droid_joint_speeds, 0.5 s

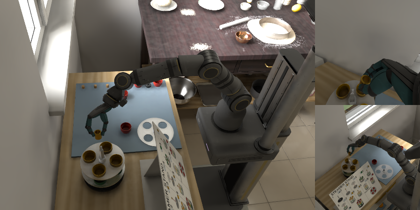R joints -9 34 -10 75 54 39 -19, 645 131 242, 1 57 -82, 100 -1 0, 20, tips 13 23 104, 17 55 105, 3 56 105. Torso joints 562. Base. Camera 588 807 1095, -16 -68 -72, -99 15 8

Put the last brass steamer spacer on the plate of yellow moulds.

[0.00, 0.00, 0.00, 0.00, 0.00, 0.00, 0.00, 0.94, 0.000, 0.000, 0.000, 0.000, 0.000, 0.000, 0.000, 0.000, 0.000, 0.000, 0.000, 0.000, 0.000]
